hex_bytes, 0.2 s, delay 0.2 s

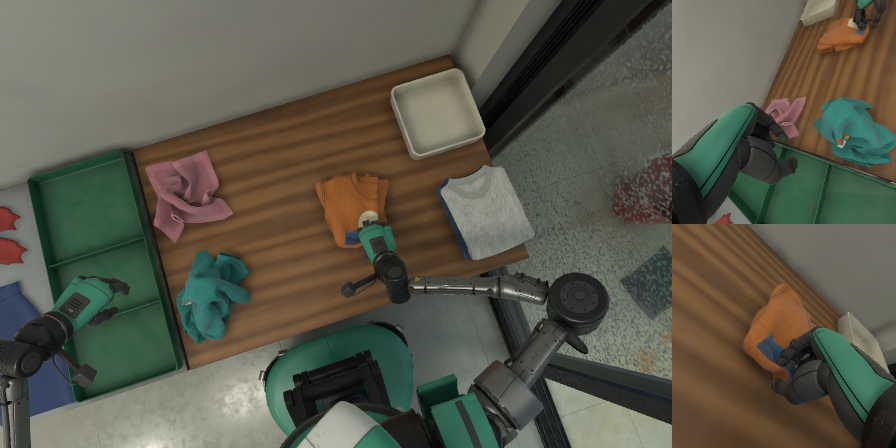R 79 1135 142, -2 100 8, -31 -8 95, 19, tips 15 31 125, 21 64 126, 4 65 126, -13 62 122, -29 68 110. L -430 914 -2, 1 100 0, -46 0 -89, 14, tips 15 -26 124, 15 -67 126, 7 -44 75, -10 -40 66, -22 -40 59. Base. Camera 1164, 0 99 17, 100 0 0

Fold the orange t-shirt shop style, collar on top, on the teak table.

8077DB7F3800800800ADB800800800800800800800800800800800800800800800800800800800800800D91800800800800800800800800800800800800800800800800800800
